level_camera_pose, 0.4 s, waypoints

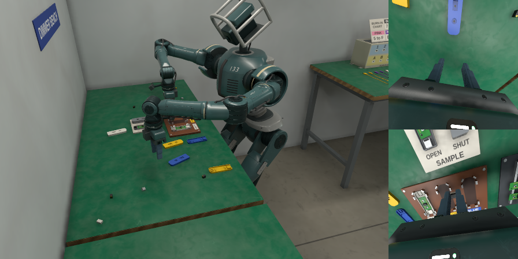R -147 688 1395, -1 100 0, -22 -1 98, 13. L -165 668 972, 0 100 0, 48 0 -88, 43. Base. Camera 1560, -1 50 87, 100 2 0
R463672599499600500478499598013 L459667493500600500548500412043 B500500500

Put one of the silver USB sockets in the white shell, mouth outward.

R484674580499600500478500597008 L459667493499600500548501412043
